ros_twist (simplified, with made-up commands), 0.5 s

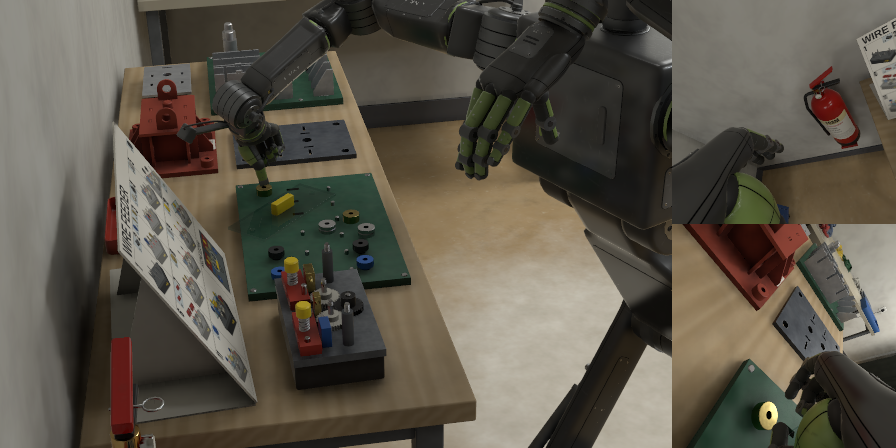R 303 -583 903, -25 12 -96, -43 -90 -1, 15, tips 17 26 106, 17 68 107, 7 43 74, -10 40 66, -21 39 59. L 403 209 1279, 0 0 -100, -100 0 0, 96, tips 15 12 123, 21 -106 124, 4 -106 125, -13 -107 122, -28 -104 102. Base. Camera 1109 1028 1766, -45 -76 -47, -85 53 -4

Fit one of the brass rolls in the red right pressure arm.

right_twist: {linear: {x: 0.001, y: 0.005, z: -0.005}, angular: {x: 0.00, y: 0.00, z: 0.00}}
right_gripper: {position: 0.016}
right_thumb: {thumb_x: 0.000, thumb_y: -0.003, thumb_z: 0.000}
right_index: {index_x: 0.000, index_y: 0.002, index_z: 0.000}
right_middle: {middle_x: 0.000, middle_y: 0.000, middle_z: 0.000}
right_ring: {ring_x: 0.000, ring_y: 0.000, ring_z: 0.000}
right_little: {little_x: 0.000, little_y: 0.000, little_z: 0.000}
left_twist: {linear: {x: 0.000, y: 0.000, z: 0.000}, angular: {x: 0.00, y: 0.00, z: 0.00}}
left_gripper: {position: 0.096}
left_thumb: {thumb_x: 0.000, thumb_y: 0.000, thumb_z: 0.000}
left_index: {index_x: 0.000, index_y: 0.000, index_z: 0.000}
left_middle: {middle_x: 0.000, middle_y: 0.000, middle_z: 0.000}
left_ring: {ring_x: 0.000, ring_y: 0.000, ring_z: 0.000}
left_little: {little_x: 0.000, little_y: 0.000, little_z: 0.000}
cmd_vel: {linear: {x: 0.000, y: 0.000}, angular: {z: 0.000}}
